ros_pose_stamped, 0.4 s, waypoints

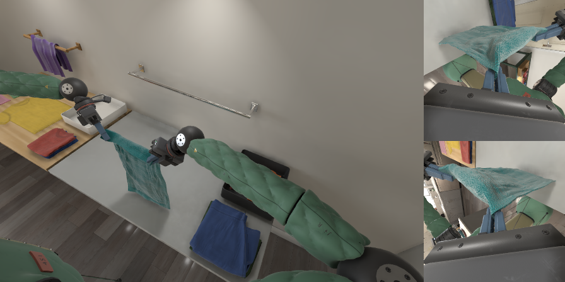R 538 -61 435, -17 68 -71, 39 -62 -68, 4. L 540 161 435, -17 -69 -71, -40 -61 69, 4. Base. Camera 202 -422 1011, 66 26 -70, 45 -89 9
right_pose: {position: {x: 0.5378, y: -0.0614, z: 0.4348}, orientation: {x: -0.899, y: -0.218, z: 0.003, w: 0.379}}
right_gripper: {position: 0.0041}
left_pose: {position: {x: 0.5399, y: 0.1614, z: 0.4347}, orientation: {x: 0.897, y: -0.223, z: 0.002, w: 0.383}}
left_gripper: {position: 0.0041}
base: {forward: 0.0000, left: 0.0000, turn_left: 0.000}

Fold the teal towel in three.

right_pose: {position: {x: 0.5370, y: -0.0516, z: 0.4341}, orientation: {x: -0.899, y: -0.217, z: 0.002, w: 0.380}}
right_gripper: {position: 0.0063}
left_pose: {position: {x: 0.5389, y: 0.1720, z: 0.4335}, orientation: {x: 0.897, y: -0.223, z: 0.001, w: 0.381}}
left_gripper: {position: 0.0060}
base: {forward: -0.0001, left: 0.0002, turn_left: 0.001}
